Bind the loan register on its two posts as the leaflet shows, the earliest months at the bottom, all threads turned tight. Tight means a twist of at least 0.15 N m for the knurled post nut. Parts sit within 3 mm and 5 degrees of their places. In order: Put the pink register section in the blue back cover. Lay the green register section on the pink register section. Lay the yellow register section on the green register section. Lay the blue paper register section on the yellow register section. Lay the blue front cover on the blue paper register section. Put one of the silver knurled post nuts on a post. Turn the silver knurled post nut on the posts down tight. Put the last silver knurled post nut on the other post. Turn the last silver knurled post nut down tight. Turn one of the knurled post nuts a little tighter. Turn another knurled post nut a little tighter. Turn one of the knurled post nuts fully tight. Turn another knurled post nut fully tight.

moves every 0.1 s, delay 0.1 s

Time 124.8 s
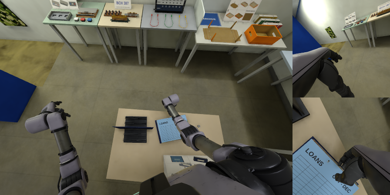C569 R563738298530560426478580556023t515528624i522566625m505565625r489540566l473538560e564650252 L363664293500599515570511430096t515512623i526395624m505394625r484394622l460398603e420641201

hold
hold
R500493498502498500500t500498500i500502500m500502500
R500485497503495501500t500494500i501505500m500506500
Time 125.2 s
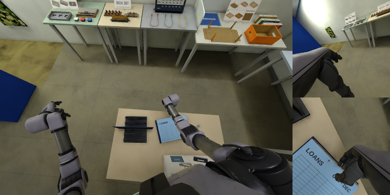C569 R563737298531561427478579557023t515528624i522566625m505566625r489540566l473538560e564650250 L363663293500599515570511430096t515512623i526395624m505394625r484394622l460398603e420641201

R499473494505492503500t500491500i501508500m500509500
R498461494508488505500
R491455499512481507500
R484456507515476508500m500501500
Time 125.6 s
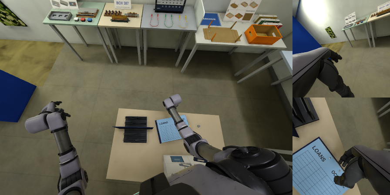C569 R562723297538571441462570561040t515520624i523574625m505574625r489540566l473538560e568652236 L363664293500599515570510430096t515512623i526395624m505394625r484394622l460398603e420641201

R477459515517474509500
R476463518517473509500
R476465519517472509500
R476465520517472509500
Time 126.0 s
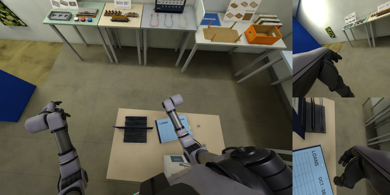C569 R552708306544587478432548555040t515519624i523574625m505575625r489540566l473538560e565653227 L363663293500599515570511430096t515512623i526395624m505394625r484394622l460398603e420641201

R476466519517473509500
R476468520518473510500
R477475519518473510500
R478480520518472510500
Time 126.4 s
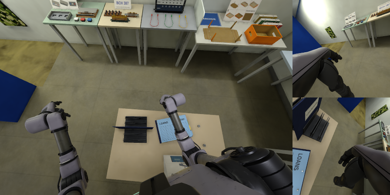C569 R542695315533593516409526533040t515519624i523574625m505575625r489540566l473538560e565652225 L363663293500599515570511430096t515512623i526395624m505394625r484394622l460398603e420641201

R479487520518472510500
R480492521518473510500
R479496521518473510500
R479498521518473510500
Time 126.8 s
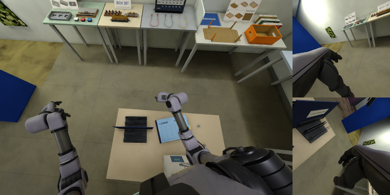C569 R532691325507587549400509498040t515519624i523574625m505575625r489540566l473538560e571652227 L363664293500599515570511430096t515512623i526395624m505394625r484394622l460398603e420641201

R480500521517474510500
R481500521517474510500
R484500519515477508500
R487500516512481507500
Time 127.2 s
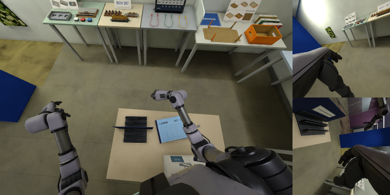C569 R524690333480574564405502468040t515519624i523574625m505575625r489540566l473538560e577652234 L363663293500599515570511430096t515512623i526395624m505394625r484394622l460398603e420641201

R490501513509486506500
R493500509506490504500
R497500504503495502500
hold
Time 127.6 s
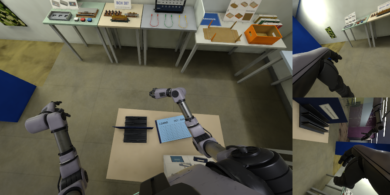C569 R519689337462564567413500451040t515519624i523574625m505575625r489540566l473538560e580650242 L363663293500599515570511430096t515512623i526395624m505394625r484394622l460398603e420641201

hold
hold
B500500501
B497496508
B492490521
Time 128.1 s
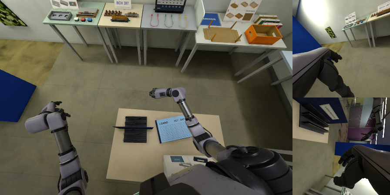C569 R519690338462564567413500450040t515519624i523574625m505575625r489540566l473538560e581650243 L363663292500599515570511430096t515512623i526395624m505394625r484394622l460398603e420641201

B486482536
B480475549
B476469561
B474465570
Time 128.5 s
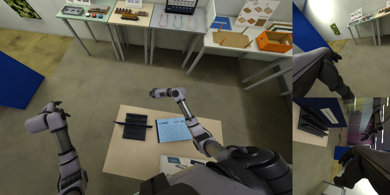C568 R518688335460564565415500447040t515519624i523574625m505575625r489540566l473538560e583649243 L363662284500599515573511432096t515512623i526395624m505394625r484394622l460398603e424640195

B472462576
B472462575
B473463573
B475465568
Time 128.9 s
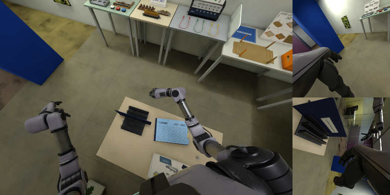C568 R514688335459564565416500446040t515519624i523574625m505575625r489540566l473538560e581649244 L361662282500599515574511433096t515512623i526395624m505394625r484394622l460398603e423640194

B478470559
B482476548
B487483535
B493492518
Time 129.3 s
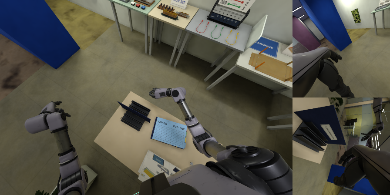C569 R515690336461564566414500449040t515519624i523574625m505575625r489540566l473538560e578650243 L359664288500599515572511431096t515512623i526395624m505394625r484394622l460398603e418641198

B496497510
B492497513
B484494527
B475489543
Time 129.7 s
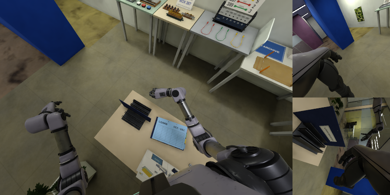C569 R516685338462564567413500450040t515519624i523574625m505575625r489540566l473538560e578646243 L360659292500599515570511430096t515512623i526395624m505394625r484394622l460398603e417637202

R500501498 B468486556
B462483567
B459481573
B457480575
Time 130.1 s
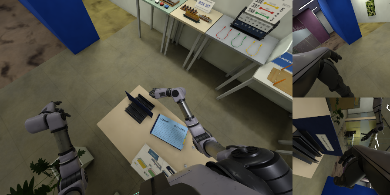C569 R517690334460564565415500448040t515519624i523574625m505575625r489540566l473538560e581650242 L363663284500599515573511432096t515512623i526395624m505394625r484394622l460398603e422641198

B458480574
B460481571
B464483565
B470487553
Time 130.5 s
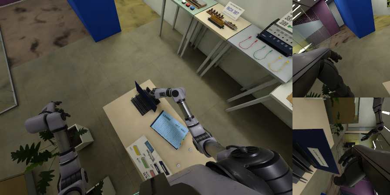C569 R513691333461564566414500448040t515519624i523574625m505575625r489540566l473538560e577651240 L358665284500599515572511431096t515512623i526395624m505394625r484394622l460398603e417642198

B478490541
B486494526
B494497512
hold
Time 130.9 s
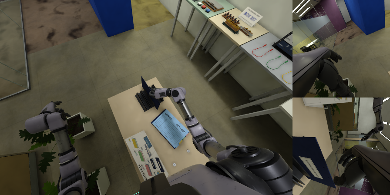C568 R518688338463564567413500451040t515519624i523574625m505575625r489540566l473538560e579648243 L361662294501599515570511429096t515512623i526395624m505394625r484394622l460398603e418639203

hold
hold
hold
R498501502496500498500
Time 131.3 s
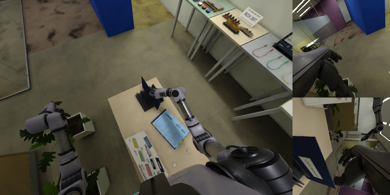C568 R518688338463564567413500451040t515519624i523574625m505575625r489540566l473538560e579648243 L361662295500599515569511429096t515512623i526395624m505394625r484394622l460398603e418640203

R497502505492500495500
R494502510488500493500
R494503510486500492500
R495502507490500494500
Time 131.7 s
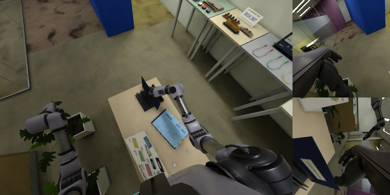C568 R517689341467575558413500451040t515519624i523574625m505575625r489540566l473538560e574648248 L361662295500599515570511429096t515512623i526395624m505394625r484394622l460398603e418640203

hold
hold
hold
R497502505493500496500t500502500i500498500m500499500
